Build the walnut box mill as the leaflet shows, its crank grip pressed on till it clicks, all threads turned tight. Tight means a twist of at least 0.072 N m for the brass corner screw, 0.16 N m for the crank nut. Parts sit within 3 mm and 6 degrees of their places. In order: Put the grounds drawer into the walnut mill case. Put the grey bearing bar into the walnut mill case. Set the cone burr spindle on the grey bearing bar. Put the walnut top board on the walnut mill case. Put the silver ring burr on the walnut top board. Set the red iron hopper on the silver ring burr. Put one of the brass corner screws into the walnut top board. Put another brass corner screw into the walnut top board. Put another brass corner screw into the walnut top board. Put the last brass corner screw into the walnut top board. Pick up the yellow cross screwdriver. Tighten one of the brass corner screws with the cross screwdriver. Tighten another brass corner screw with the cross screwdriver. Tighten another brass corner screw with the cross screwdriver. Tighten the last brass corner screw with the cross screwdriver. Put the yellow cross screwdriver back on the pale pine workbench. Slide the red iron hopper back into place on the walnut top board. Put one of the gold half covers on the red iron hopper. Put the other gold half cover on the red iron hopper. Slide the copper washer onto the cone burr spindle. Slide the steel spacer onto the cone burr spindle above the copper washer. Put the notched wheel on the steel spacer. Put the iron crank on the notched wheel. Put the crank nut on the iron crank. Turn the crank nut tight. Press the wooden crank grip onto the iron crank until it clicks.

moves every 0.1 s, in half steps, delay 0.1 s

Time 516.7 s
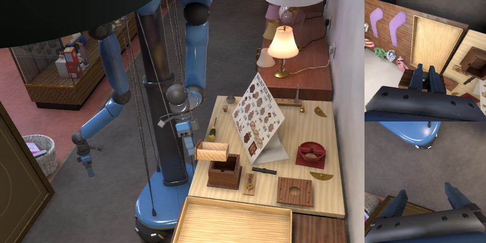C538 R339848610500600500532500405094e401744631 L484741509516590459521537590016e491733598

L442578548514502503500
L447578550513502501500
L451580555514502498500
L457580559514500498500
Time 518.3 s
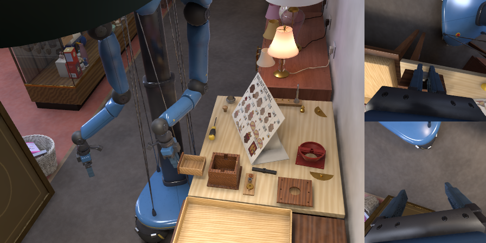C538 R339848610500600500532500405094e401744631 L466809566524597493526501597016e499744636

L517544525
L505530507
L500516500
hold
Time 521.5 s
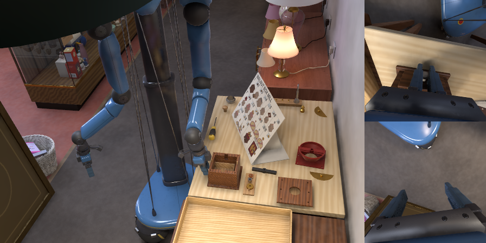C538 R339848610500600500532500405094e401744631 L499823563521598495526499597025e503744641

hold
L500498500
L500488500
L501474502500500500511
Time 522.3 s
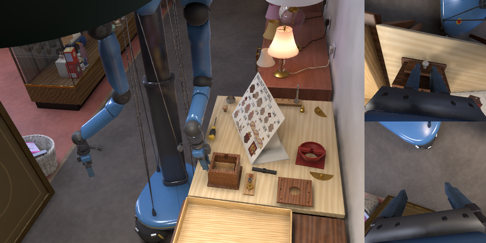C538 R339848610500600500532500405094e401744631 L499807563521598494525500597036e504744644

L522400495492502508500
L531402496489504511500
L546410496489506511500
L561420496490506513500
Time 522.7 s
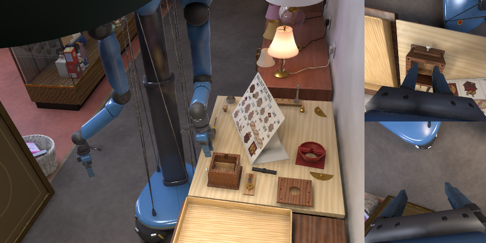C538 R339848610500600500532500405094e401744631 L506785562514598486528509596036e503744648

L578436496494504511500
L591454495498504510500
L599476493501504508500
L602496494504504509500
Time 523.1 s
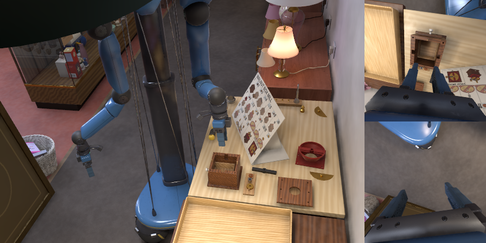C538 R339848610500600500532500405094e401744631 L525775561504599484530514594036e502744643

L602514496509504511500
L601530497512504512500
L592546498515504515500
L585560501517504519500
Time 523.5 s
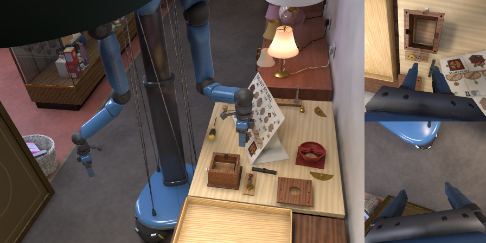C538 R339848610500600500532500405094e401744631 L547781561493599492532510594036e509743630

L576570501517504521500
L565576501519504520500
L553582502518504518500
L540586503517502519500
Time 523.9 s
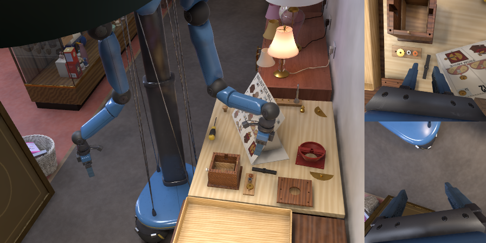C538 R339848610500600500532500405094e401744631 L561797561477597506534502594036e523739618

L527584502510502513500
L518582501
L509566501
L503542501
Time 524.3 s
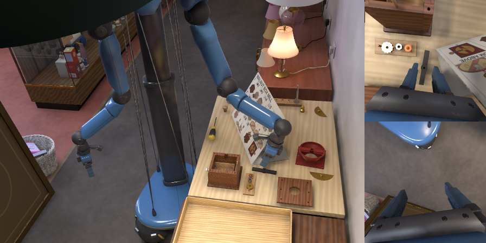C538 R339848610500600500532500405094e401744631 L566814561470595511535500594036e531734610

L500520500
L498508501
hold
hold
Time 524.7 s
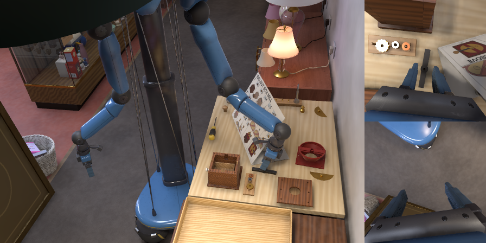C538 R339848610500600500532500405094e401744631 L566817561471595510535500594036e532734610

L500522500
L498542501
L500542500
L500530500
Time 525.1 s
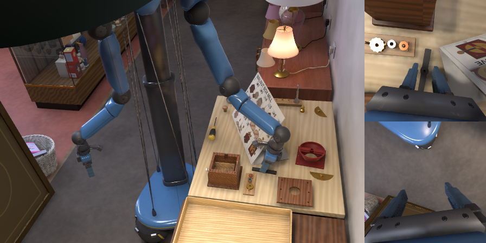C538 R339848610500600500532500405094e401744631 L566823561471595511535500594036e534732607

L500516500
L500506500
hold
L501500502500500500464
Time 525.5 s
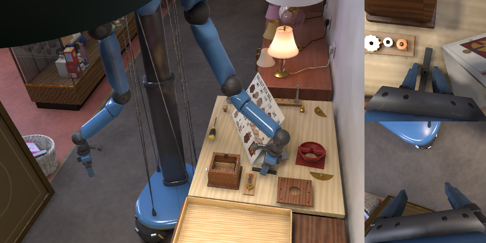C538 R339848610500600500532500405094e401744631 L566825561471595510535500594036e535731606

hold
L500502500
hold
hold
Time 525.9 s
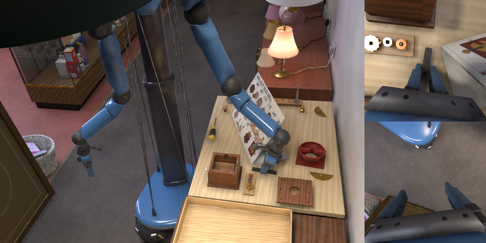C538 R339848610500600500532500405094e401744631 L566825561471595510535500594021e535731606

hold
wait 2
L500488500500496500500
L498472496501490497500
L494456485500480496500
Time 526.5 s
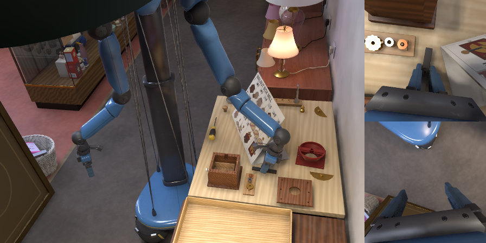C538 R339848610500600500532500405094e401744631 L566822561471595510531500595021e533733608

L486442471501470493500
L473436451501456493500
L462436436501446493500
L454442430501442493500
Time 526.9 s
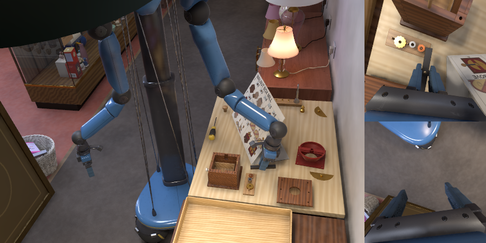C538 R339848610500600500532500405094e401744631 L560809551475597502500498600021e526736611

L450446432500440494500
L443452441498440494500
L438454454497440497500
L429458475496438500500
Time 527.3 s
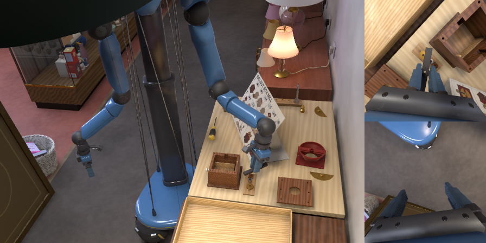C538 R339848610500600500532500405094e401744631 L548798538481598491456500590021e519738612

L423462497496438502500
L423472523494440502500
L426480546495440504500
L429492564494440507500
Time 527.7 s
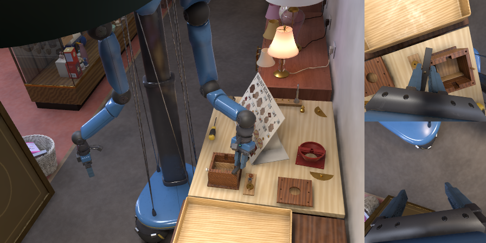C538 R339848610500600500532500405094e401744631 L531791542487597480420502560021e508743627

L437504572492444508500
L451524564492452508500
L467542546495464504500
L484544524497480503500
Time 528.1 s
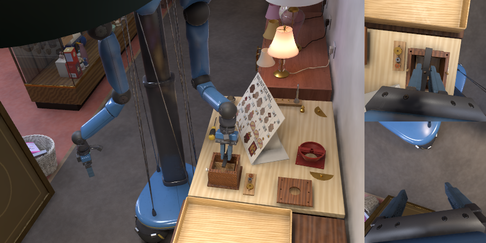C538 R339848610500600500532500405094e401744631 L520795555492595471404500528021e500744648

L496534506
L501518497
hold
L500500500
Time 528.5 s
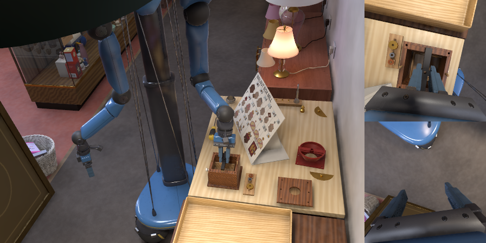C538 R339848610500600500532500405094e401744631 L519800556492595470403499525021e500744650

hold
hold
hold
L500502500
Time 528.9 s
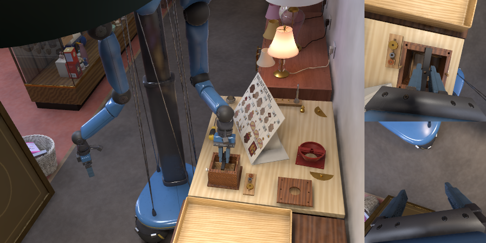C538 R339848610500600500532500405094e401744631 L519800556492595470403499525021e500744650

L500504500501500497500
L500508500
L500510500500500500500
L501510502
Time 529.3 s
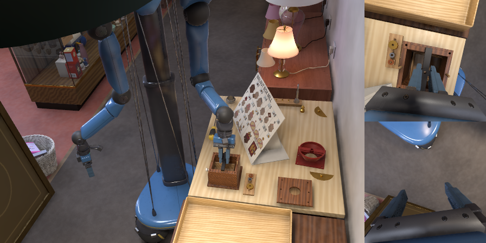C538 R339848610500600500532500405094e401744631 L519801556493595471403500525021e500744650

L501510502
L500514500
L500518500
L501518502
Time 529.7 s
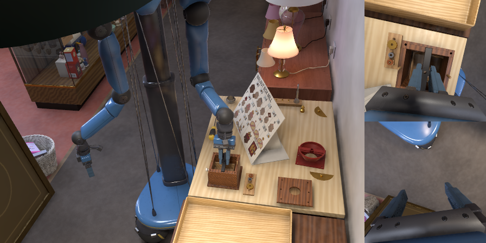C538 R339848610500600500532500405094e401744631 L519803556493595471403500525021e500744649

L500500500500500500500
hold
L500498500
hold
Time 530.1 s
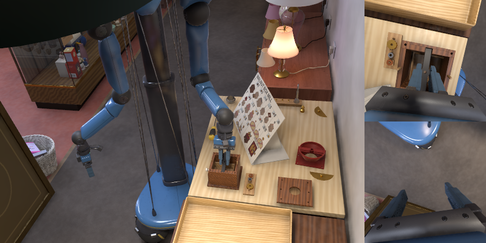C538 R339848610500600500532500405094e401744631 L519803556493596471403500525021e500744649

hold
hold
L500498500498500501500
L501484502
L501474502496500502500
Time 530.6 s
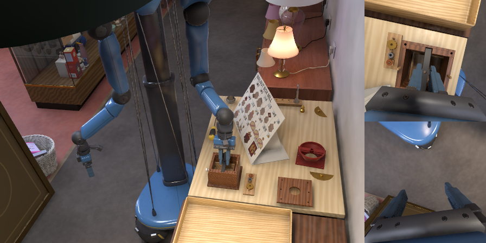C538 R339848610500600500532500405094e401744631 L519802556492595470403500525021e500744650

L500482500487500505500
L500494500477500507500
L500500500477502507500
L501500502481502506500
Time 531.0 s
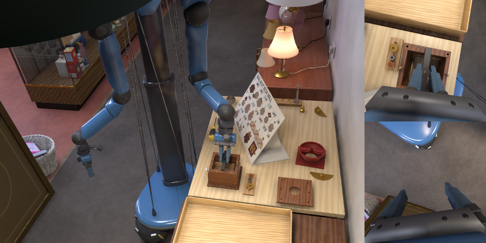C538 R339848610500600500532500405094e401744631 L519799556488590458403499526021e497743655

L501500502489500505500
hold
hold
hold
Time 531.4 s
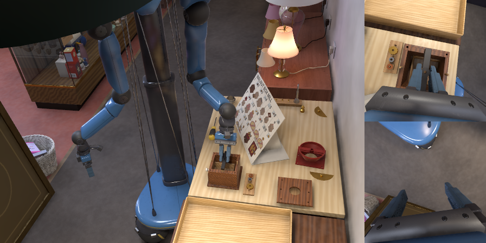C538 R339848610500600500532500405094e401744631 L519799556486588454403498526021e496742656

hold
L500502500
L499504498499500498500
L499508498
L500510500
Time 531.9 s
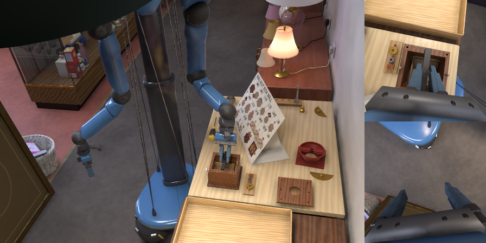C538 R339848610500600500532500405094e401744631 L519800556486588454403499526021e496742656

L500510500
L500512500
L500512500
L500510500
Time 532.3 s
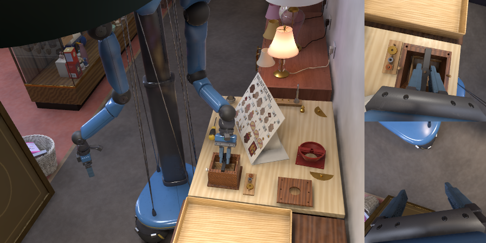C538 R339848610500600500532500405094e401744631 L519803556487588454403499526021e496743656

L500510500
L499512503
L499512503
L500512500
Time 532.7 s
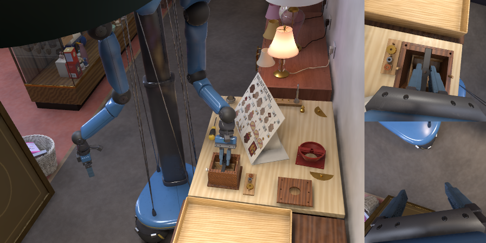C538 R339848610500600500532500405094e401744631 L519805556487588454403499526021e496743656

L500510500
L500512500
L500512500
L500508500
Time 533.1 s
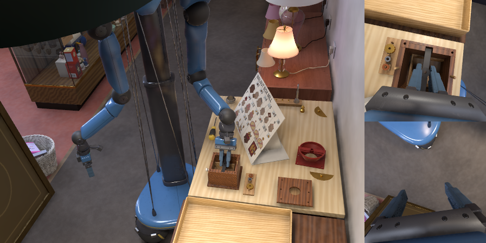C538 R339848610500600500532500405094e401744631 L519808556487588454403499526021e497743655

hold
hold
L500504500498500501510
hold
hold
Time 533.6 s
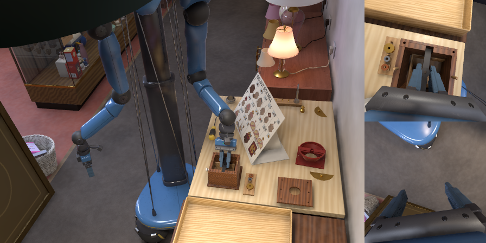C538 R339848610500600500532500405094e401744631 L519808556487587453403499526021e497743655

L500504500500500500500
L500496500
L500484500
L500476500502500499495
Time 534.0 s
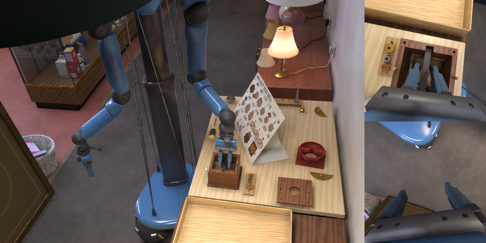C538 R339848610500600500532500405094e401744631 L519807556487587453403499526031e496743656

L503474497
L504478490
L506484484500502500500
L509486479
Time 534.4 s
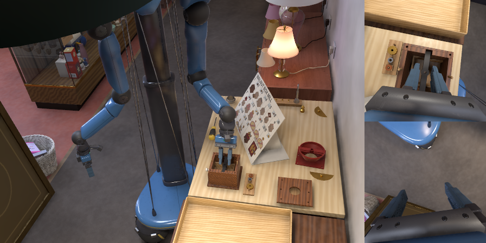C538 R339848610500600500532500405094e401744631 L520802554487588454403499526026e497743654

L512484476498502501500
L517476469499504498500
L529464455498506496500
L544452445500506494500
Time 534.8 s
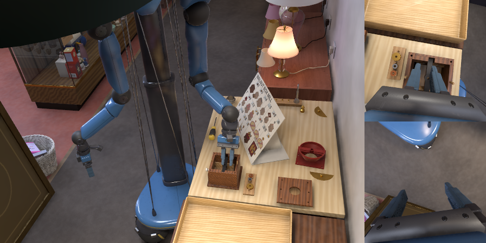C538 R339848610500600500532500405094e401744631 L523797548486588454404500529026e500744647

L558446441499506492500
L569442443498508490500
L577442451500506489500
L583444461501506487500
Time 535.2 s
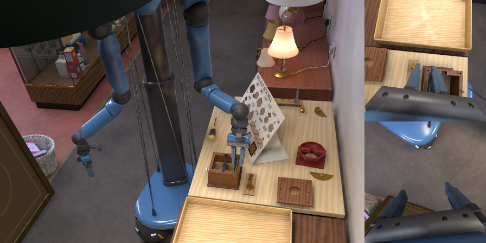C538 R339848610500600500532500405094e401744631 L537785535490588454406507534026e508743631

L589446469501504487500
L593448479501504487500
L597448488502504484500
L597452494502504484500
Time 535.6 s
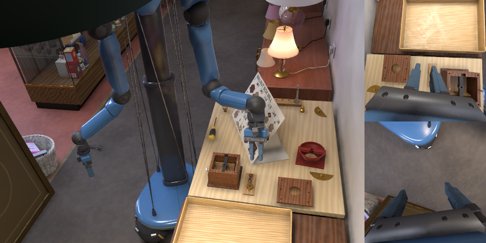C538 R339848610500600500532500405094e401744631 L557773529497589455409516537026e517740619

L598454502503502486500
L600454510505502485500
L600456517505502485500
L599458524505502485500
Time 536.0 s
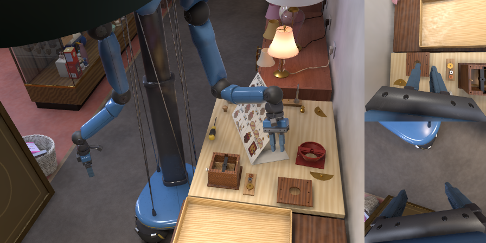C538 R339848610500600500532500405094e401744631 L579762530506590457412525540026e528736612

L597460531505500487500
L596460538505500487500
L594464543507502486500
L592464548508500488500
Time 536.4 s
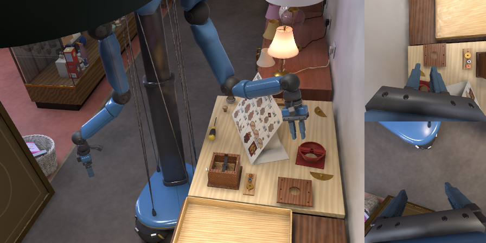C538 R339848610500600500532500405094e401744631 L601753538515591460415532542026e539731610

L590466554508500488500
L588468561510500487500
L584470567511500489500
L579470569509500490500
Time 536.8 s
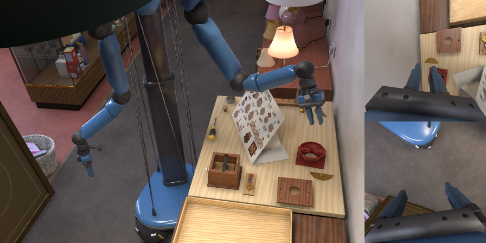C538 R339848610500600500532500405094e401744631 L620745550523592467418536545026e549726611

L576472574511500489500
L576474579511500491500
L571476581511500491500
L566478585511500491500
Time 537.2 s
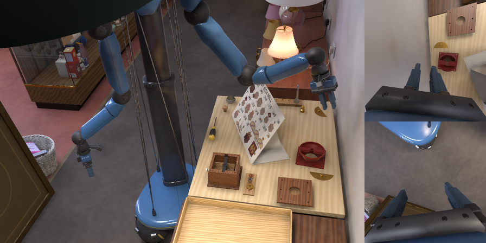C538 R339848610500600500532500405094e401744631 L637739567529592474421538548026e558721615

L561480589512500493500
L558482593513500495500
L553484595513500495500
L550488598511500495500
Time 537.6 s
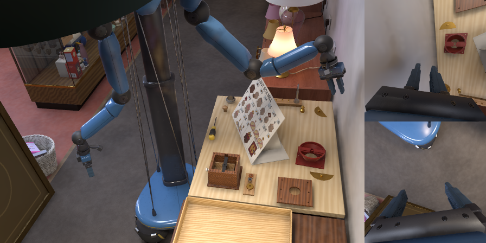C538 R339848610500600500532500405094e401744631 L651735587533593482423538552026e565717621

L544490601512500497500
L539492603514498496500
L535494605514498496500
L529498607514500498500
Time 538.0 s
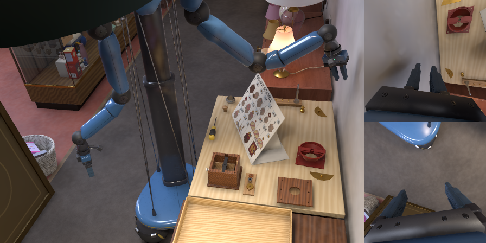C538 R339848610500600500532500405094e401744631 L660733609536593491424535555026e570714629

L524500609515500500500
L519504609513500501500
L515510609513500501500
L509514609513500501500
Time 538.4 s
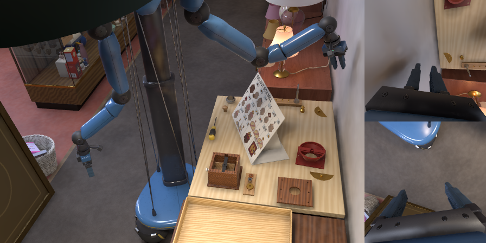C538 R339848610500600500532500405094e401744631 L666733634536593500424529558026e572712638

L502518608512502504500
L495524608512502504500
L490530606512500504500
L484538602511500506500
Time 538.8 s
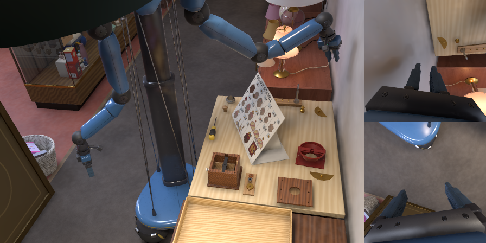C538 R339848610500600500532500405094e401744631 L666737658534594509424521561026e572712648

L477546596512502508500
L470556590510502509500
L465564582508502510500
L460570571508502508500
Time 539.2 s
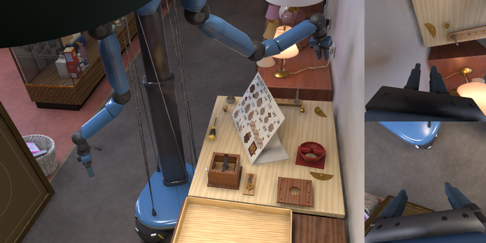C538 R339848610500600500532500405094e401744631 L660748679528595516424512564026e568715655

L452580557508502508500
L449586543506502508500
L446590527504502509500
L447588513501502508500
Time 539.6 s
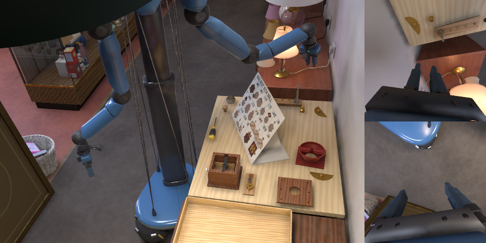C538 R339848610500600500532500405094e401744631 L650766690522596519424504565026e560722657

L450582504500502506500
L458570498500500504500
L474550496
L488530496501500502500
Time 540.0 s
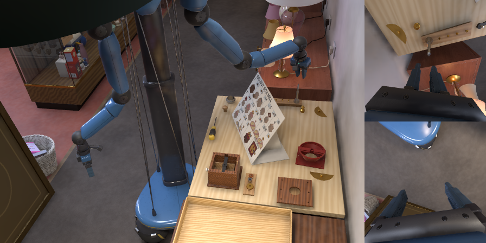C538 R339848610500600500532500405094e401744631 L640783691518597519425500566026e553728656

L495514498
hold
hold
hold
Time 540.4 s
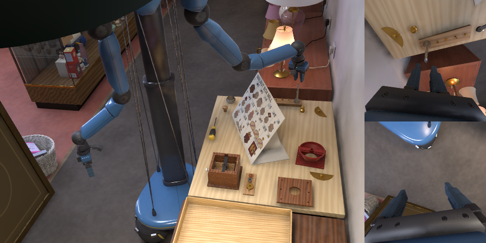C538 R339848610500600500532500405094e401744631 L639785691517597520425500566026e552728656

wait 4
L500524500
L500550500
L498562501
L500564500
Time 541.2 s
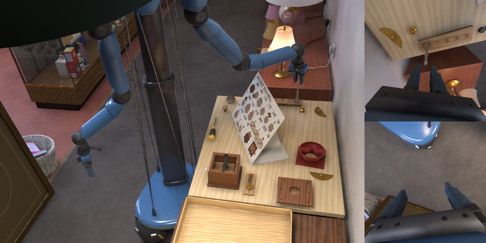C538 R339848610500600500532500405094e401744631 L639792691517597520425500566026e553728656

L500564500
L500560500
L500548500
L499534498
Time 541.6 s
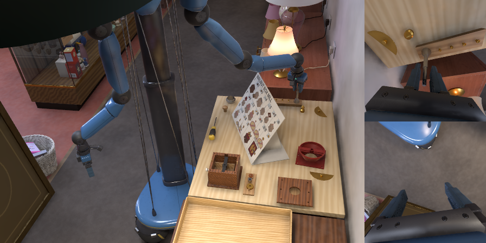C538 R339848610500600500532500405094e401744631 L639806691517597520425500566026e556725657

L500516500
L500506500
hold
L500500500498500501474
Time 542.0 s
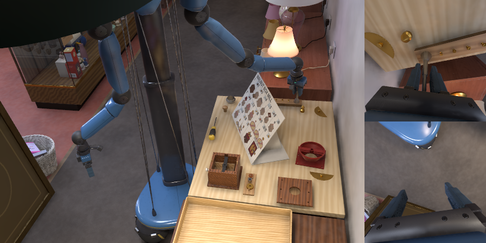C538 R339848610500600500532500405094e401744631 L639809691517597520425500566026e557724657

hold
hold
hold
hold
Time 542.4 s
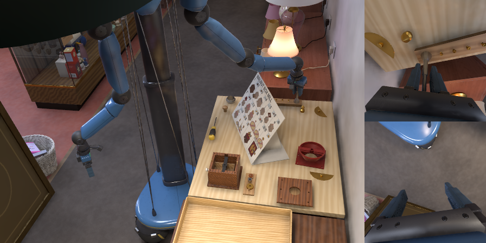C538 R339848610500600500532500405094e401744631 L639809691517597519425500566019e557724658

hold
hold
hold
L500488500
L501474497
